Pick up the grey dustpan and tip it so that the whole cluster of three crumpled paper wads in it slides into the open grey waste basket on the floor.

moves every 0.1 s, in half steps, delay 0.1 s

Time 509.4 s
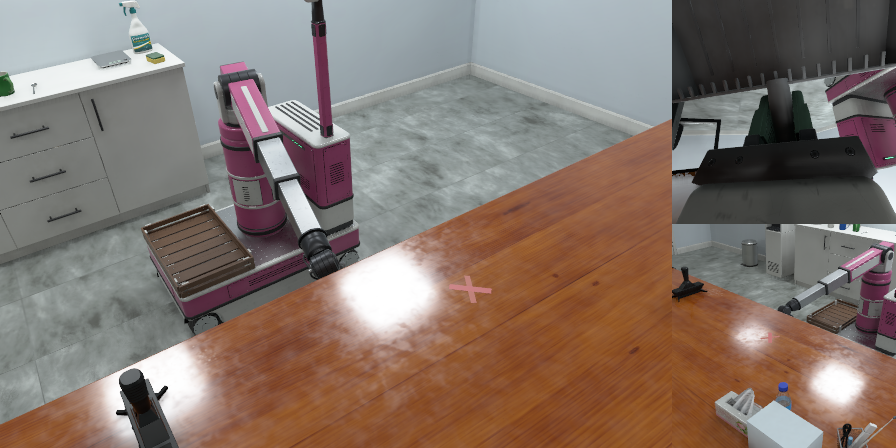C534 R483791579517591538409500542022e465740583

hold
R492484499500502500500
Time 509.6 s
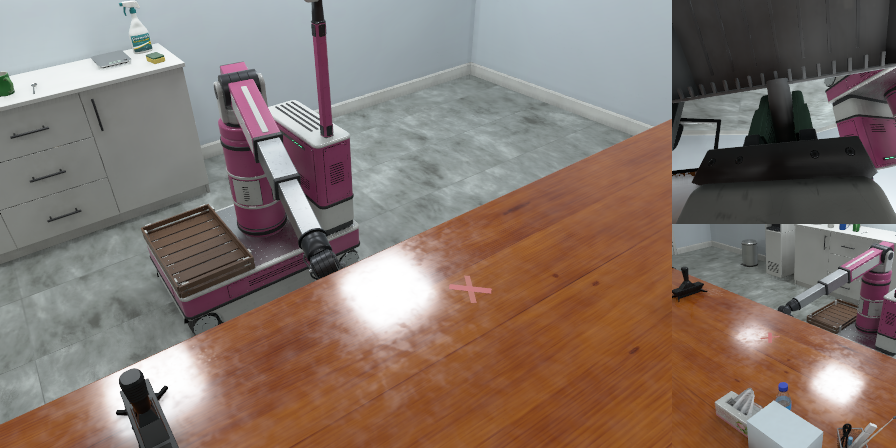C534 R483791579517591538409500542022e465741583

R485470499
R473448498495508502500
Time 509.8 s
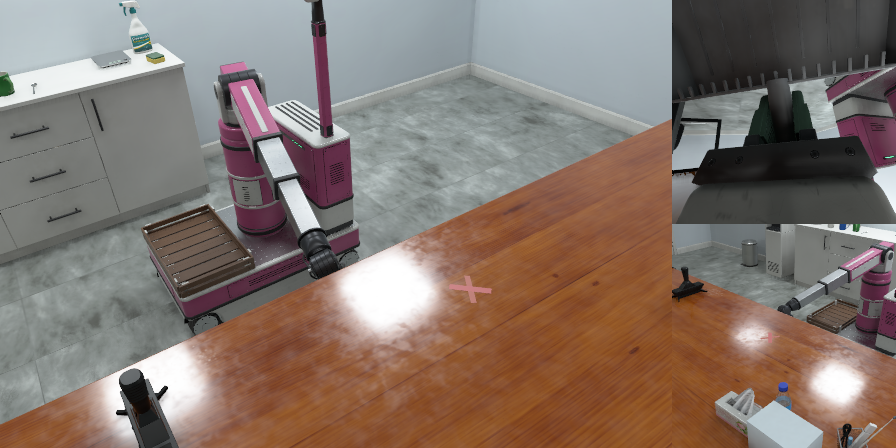C534 R482789578518591538409500542022e464740583

R465430497487512506500
R455414496481518510500
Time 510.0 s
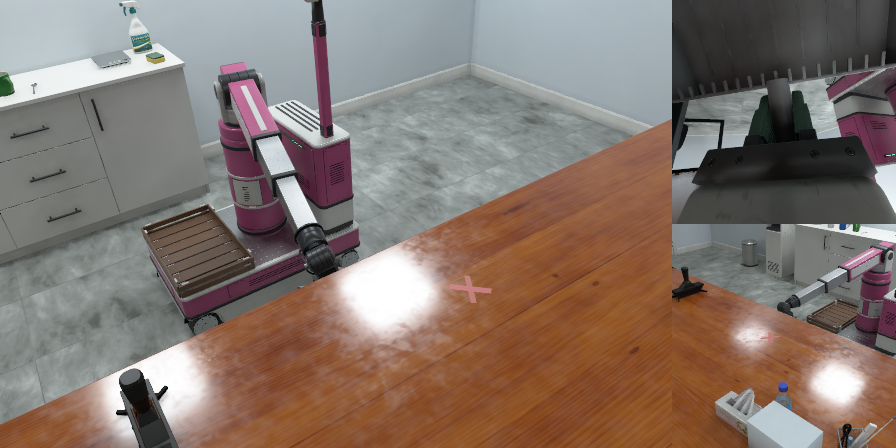C534 R478782578518592534411500546022e460732585

R450406492476522512500
R446404490475526514500
